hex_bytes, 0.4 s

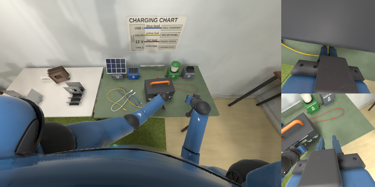R 354 642 371, 20 71 67, 95 3 -32, 28. L 153 847 457, -4 93 37, 99 0 11, 11. Base. Camera 898, 0 84 54, 100 0 0

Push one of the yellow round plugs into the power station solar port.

800800800800800800B3583080081F800800800FFF800800800
